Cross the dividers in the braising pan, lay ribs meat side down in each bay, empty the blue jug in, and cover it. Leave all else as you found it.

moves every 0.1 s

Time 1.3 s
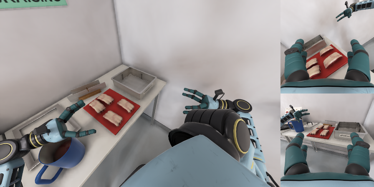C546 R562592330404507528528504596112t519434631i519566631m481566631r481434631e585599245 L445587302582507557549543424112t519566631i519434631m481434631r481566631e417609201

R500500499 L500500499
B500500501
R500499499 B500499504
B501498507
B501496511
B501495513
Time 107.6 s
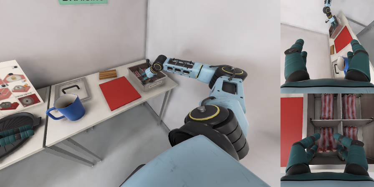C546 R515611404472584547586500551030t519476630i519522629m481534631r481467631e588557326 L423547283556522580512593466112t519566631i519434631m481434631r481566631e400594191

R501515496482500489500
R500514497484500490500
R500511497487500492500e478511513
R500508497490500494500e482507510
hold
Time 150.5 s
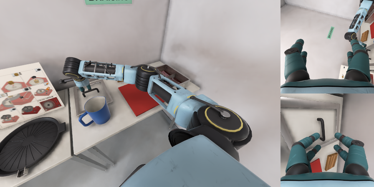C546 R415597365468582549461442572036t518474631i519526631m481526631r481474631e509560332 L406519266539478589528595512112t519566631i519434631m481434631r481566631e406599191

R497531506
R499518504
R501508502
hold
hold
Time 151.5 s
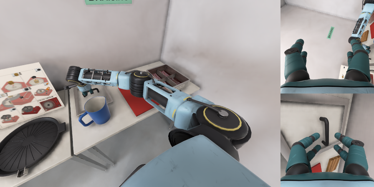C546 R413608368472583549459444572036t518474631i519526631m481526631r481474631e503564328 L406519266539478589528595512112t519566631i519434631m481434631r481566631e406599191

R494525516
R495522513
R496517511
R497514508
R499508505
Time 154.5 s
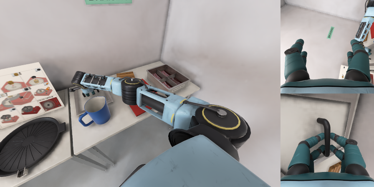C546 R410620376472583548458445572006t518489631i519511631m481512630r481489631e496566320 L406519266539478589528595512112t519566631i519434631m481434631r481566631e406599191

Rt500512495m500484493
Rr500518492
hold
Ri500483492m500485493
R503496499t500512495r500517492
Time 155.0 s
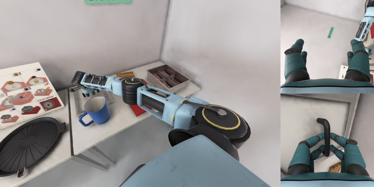C546 R410620375472583548458445572006t518489631i519511631m481512630r481488631e496566320 L406519266539478589528595512112t519566631i519434631m481434631r481566631e406599191

hold
Rt500511495i500484492
hold
hold
R502488498501500501500
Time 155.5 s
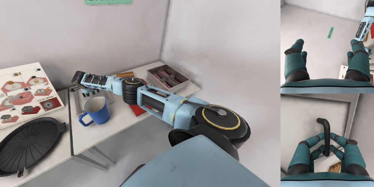C546 R410620375472583548458445572007t518488631i519511631m481512630r481488631e496566320 L406519266539478589528595512112t519566631i519434631m481434631r481566631e406599191

R502478498
R502464498e505484508
R503454498
R503444499
R503438498
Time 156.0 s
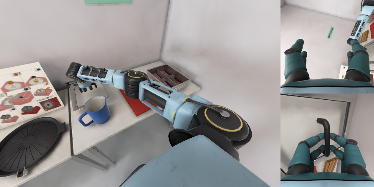C546 R410608375472583549459444572007t518488631i519511631m481512630r481488631e499560324 L406518266539478589528595512112t519566631i519434631m481434631r481566631e406599191

R503435498
R505436499
R517443502
R531454507e527484520
R547471512e544496530
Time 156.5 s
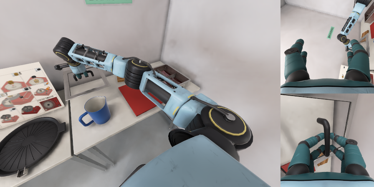C546 R414580376472583548459444572006t518488631i519511631m481512630r481488631e503549328 L406518266539477589528595512112t519566631i519434631m481434631r481566631e406599191

R557486515t500512495i500483492r500518491e554504532
R563496516e557509530
R563499516e559507523
R563500515e558505519
R563500515
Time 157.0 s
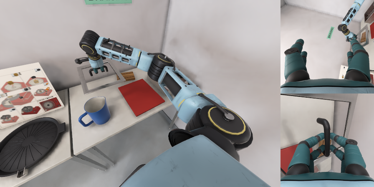C546 R439578383471582549459443571006t518488631i519511631m481512630r481488631e527552340 L406519266539478589528595512112t519566631i519434631m481434631r481566631e406599190

R563500515
R563500515
R563499515
R563499515
R563499516
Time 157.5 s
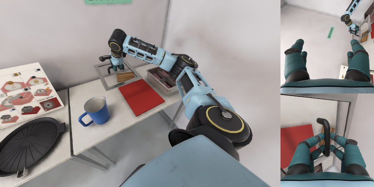C546 R465578390471582549459443571006t518488631i519511631m481512630r481488631e552554342 L406518266539478589528595512112t519566631i519434631m481434631r481566631e406599191

R563499515
R562499515
R562498515
R562498515
R562498515
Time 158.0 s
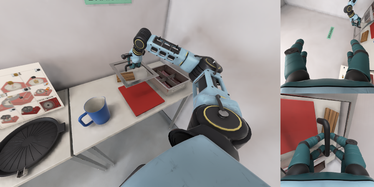C546 R492578397471583548459444572006t518488631i519511631m481512630r481488631e573554336 L406518266539478589528595512112t519566631i519434631m481434631r481566631e405599191

R561498515
R561498514
R561498514
R561498514
R561497514
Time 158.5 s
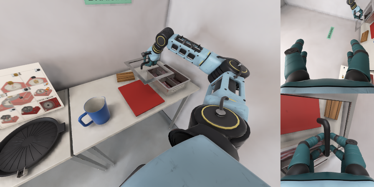C546 R518579405471583548459444572006t518488631i519511631m481512630r481488631e588551326 L406518266539478589528595512112t519566631i519434631m481434631r481566631e405599191

R561497514501500500500
R561497514
R561497514
R560497514500500499500
R559501514e508500492
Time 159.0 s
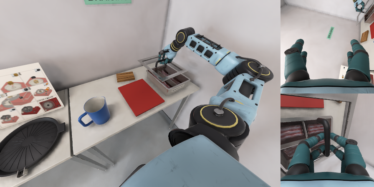C546 R545579412471583548459444571006t518488631i519511631m481512630r481488631e595548319 L405518266539478589528595512112t519566631i519434631m481434631r481566631e405599191

R548515511e506502494
R536528507
R520533503
R509528500
R503516498
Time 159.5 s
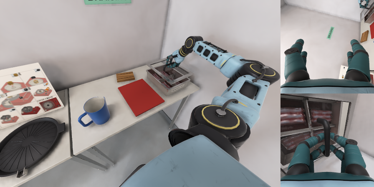C546 R559590416471583548458444571006t518488631i519511631m481512630r481488631e597549316 L405518266539478589528595512112t519566631i519434631m481434631r481566631e405599190

hold
hold
hold
hold
hold
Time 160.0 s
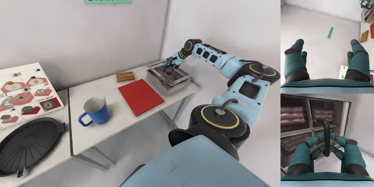C546 R559592416471583548458444572006t518488631i519511631m481512630r481488631e598549316 L405518266539478589528595512112t519566631i519434631m481434631r481566631e405599191

R498497498
R497497497
R497497497
R498497497
hold
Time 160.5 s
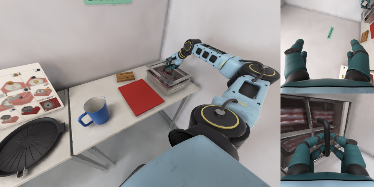C546 R558592416471583548458444572006t518488631i519511631m481512630r481488631e598549316 L405518266539478589528595512112t519566631i519434631m481434631r481566631e405599191

hold
R500504497
R499510497500501499500
R499514497499501499500
R499515497499501499500
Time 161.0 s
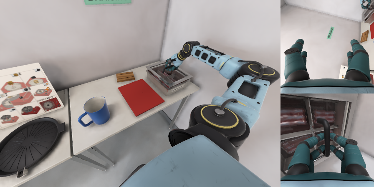C546 R558596416472583548458445572006t518488631i519511631m481512630r481488631e597549316 L405518266539478589528595512112t519566631i519434631m481434631r481566631e405599191

R499513497
R500510497
R500508497
R500507497
hold
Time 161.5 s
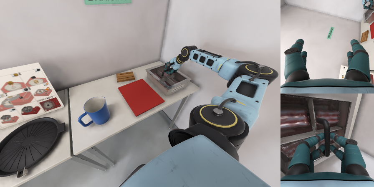C546 R558602416473584548458445573006t518488631i519511631m481512630r481488631e597549317 L405518266539478589528595512112t519566631i519434631m481434631r481566631e405599191

hold
hold
R500499498t500509497i500487495m500488495r500514494
Rt500503499i500495498m500496498r500505498
R500498498t500499500i500501500m500501500r500499500
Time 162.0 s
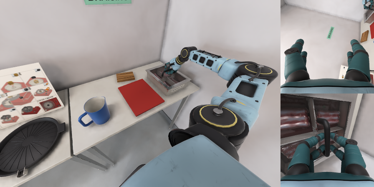C546 R558602416473584548458445573007t518488631i519512631m481512630r481488631e597550317 L405519266539478589528595512112t519566631i519434631m481434631r481566631e405599191

R501496497t500497500i500503500m500503500r500497500
R503490493t500495500i500505500m500505500r500495500
R506481488500501500500t500483499i500517499m500518500r500483499
R509467481t500472499i500527499m500527500r500472499
R512456476499501500500t500471500i500530500m500529500r500470500
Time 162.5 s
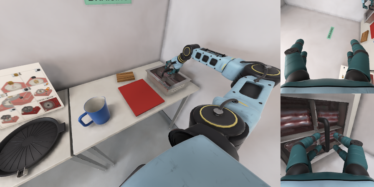C546 R560597413473584548459445573040t518470631i519527631m481528631r481472631e600548314 L405519266539478589528595512112t519566631i519434631m481434631r481566631e405599191

R513446475i500521500
R513440475r500489500e510497483
R513439476m500504500
R512442477
R510452481
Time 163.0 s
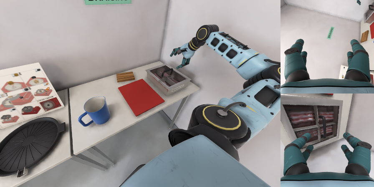C546 R565572403474584548459445573080t518452631i519548631m481548631r481452631e604546306 L405519266539478589528595512112t519566631i519434631m481434631r481566631e405599191

R507465486
R504480492
R502491496
hold
hold
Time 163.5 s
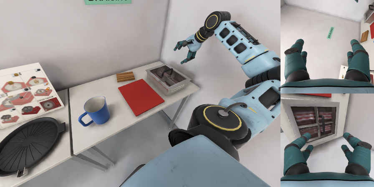C546 R567563399473584547459446573080t518452631i519548631m481548631r481452631e604545306 L405519266539478589528595512112t519566631i519434631m481434631r481566631e405599191

hold
hold
hold
R501500499
hold
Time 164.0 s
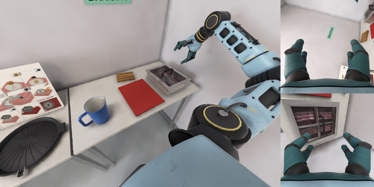C546 R567563399473584547459446574080t518452631i519548631m481548631r481452631e604545306 L405519266539478589528595512112t519566631i519434631m481434631r481566631e405599191

hold
hold
hold
hold
hold
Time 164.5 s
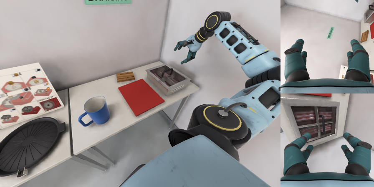C546 R567563400473584547459446574080t518452631i519548631m481548631r481452631e604545306 L405519266539478589528595512112t519566631i519434631m481434631r481566631e405599191

hold
hold
hold
hold
hold
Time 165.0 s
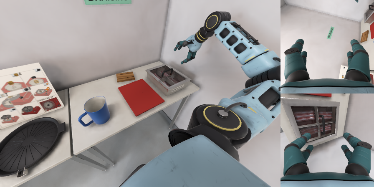C546 R567563399473584547459446574080t518452631i519548631m481548631r481452631e604545306 L405519266539478589528595512112t519566631i519434631m481434631r481566631e405599191

hold
hold
hold
hold
hold
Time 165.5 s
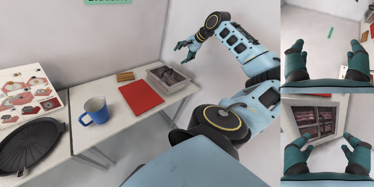C546 R567563399473584547459446574080t518452631i519548631m481548631r481452631e604545306 L405519266539478589528595512112t519566631i519434631m481434631r481566631e405599191

done
